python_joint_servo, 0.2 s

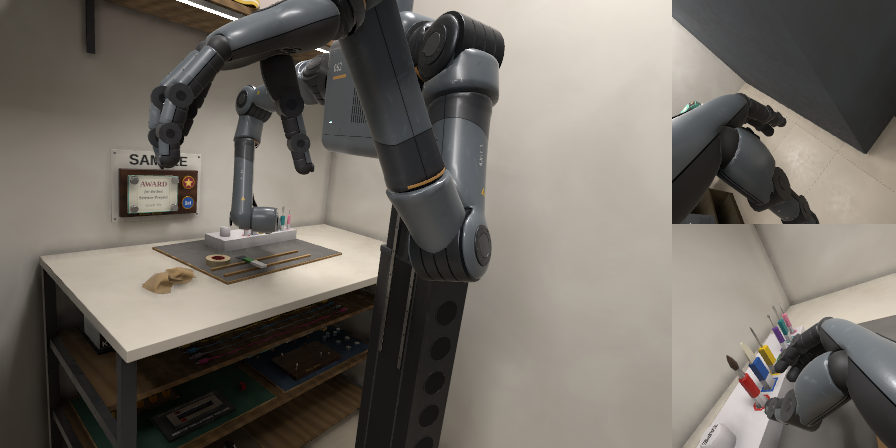R joints 42 75 -117 102 -140 95 72, 138 -567 108, 30 -84 -44, -92 -37 8, 30, tips 17 23 124, 26 70 125, 6 70 125, -13 41 66. L joints 6 19 21 144 28 -115 5, 421 358 384, 1 0 -100, -100 0 -1, 96, tips 17 13 122, 29 -106 123, 6 -107 125, -18 -107 121. Torso joints 809. Base. Camera 502 704 402, -46 -87 -20, -89 44 11
right.servo_j([0.725, 1.312, -2.040, 1.782, -2.437, 1.665, 1.258])
right.gripper.move(0.030)
right.move_thumb(0.017, 0.023, 0.124)
right.move_index(0.026, 0.070, 0.125)
right.move_middle(0.006, 0.070, 0.125)
right.move_ring(-0.013, 0.041, 0.066)
left.servo_j([0.099, 0.328, 0.372, 2.510, 0.497, -2.001, 0.084])
left.gripper.move(0.096)
left.move_thumb(0.017, 0.013, 0.122)
left.move_index(0.029, -0.106, 0.123)
left.move_middle(0.006, -0.107, 0.125)
left.move_ring(-0.018, -0.107, 0.121)
torso.move(0.809)
base.move(0.000, 0.000, 0.000)

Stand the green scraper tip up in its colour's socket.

right.servo_j([0.811, 1.448, -2.024, 1.911, -2.333, 1.532, 1.003])
right.gripper.move(0.031)
left.move_index(0.029, -0.106, 0.124)
